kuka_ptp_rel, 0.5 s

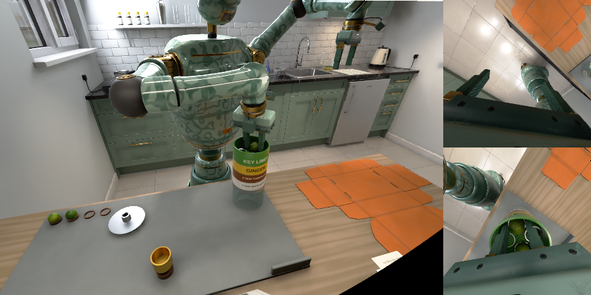R joints 96 42 -87 112 -114 102 -72, 425 -131 1047, -6 17 -98, 94 34 1, 35. L joints -8 135 18 96 164 -102 49, 424 392 1232, 0 0 -100, 0 -100 0, 110. Torso joints 357. Base. Camera 781 -557 1366, -66 55 -51, 64 77 -2

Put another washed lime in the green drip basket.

R: PTP_REL {A1 5.35, A2 0.76, A3 1.78, A4 0.01, A5 3.13, A6 5.00, A7 -1.46}
R: GRIP(44.3)
